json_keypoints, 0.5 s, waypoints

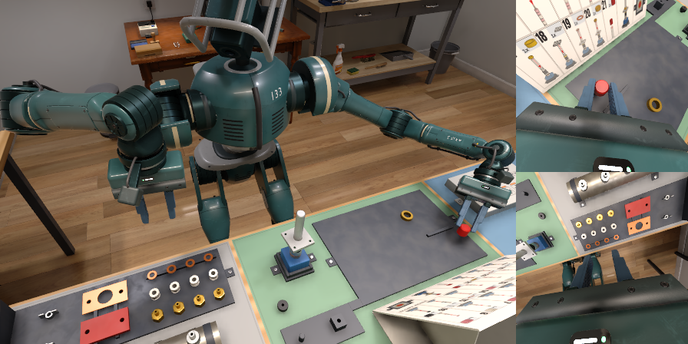R 403 -286 1098, -1 -5 -100, -7 -100 5, 36. L 514 455 867, 44 -60 -67, -82 -57 -2, 25. Base. Camera 812 -243 1539, -69 25 -68, 34 94 0
{"right": {"points": [403.4, -279.8, 1217.4, 404.6, -258.2, 1096.1, 400.6, -313.5, 1099.0]}, "left": {"points": [461.4, 527.1, 947.0, 495.6, 441.7, 866.8, 532.4, 467.5, 867.6]}, "base": [0.0, 0.0, 0.000]}

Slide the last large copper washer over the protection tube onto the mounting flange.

{"right": {"points": [403.1, -279.8, 1217.5, 404.3, -258.2, 1096.3, 400.3, -313.5, 1099.1]}, "left": {"points": [356.1, 505.6, 967.4, 392.1, 421.2, 887.8, 424.2, 443.3, 888.3]}, "base": [-0.1, 0.0, 0.000]}
